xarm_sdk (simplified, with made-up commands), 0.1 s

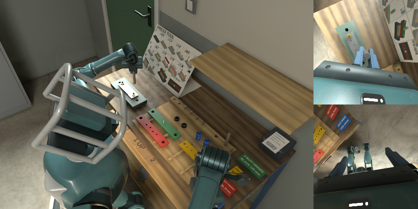R 375 -181 337, 0 0 -100, 0 -100 0, 110. L 227 662 178, 6 40 -92, 99 -15 0, 15. Base. Camera 194 -481 1055, 10 70 -71, 99 -14 0
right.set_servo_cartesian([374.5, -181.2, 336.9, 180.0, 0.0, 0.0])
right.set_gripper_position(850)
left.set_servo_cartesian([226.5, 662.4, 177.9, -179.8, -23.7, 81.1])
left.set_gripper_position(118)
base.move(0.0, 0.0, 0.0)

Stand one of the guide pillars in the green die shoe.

right.set_servo_cartesian([374.7, -181.4, 336.9, 180.0, 0.0, 0.0])
left.set_servo_cartesian([191.2, 701.7, 177.6, -179.9, -23.9, 84.1])
left.set_gripper_position(52)
base.move(-0.1, 0.2, 0.0)
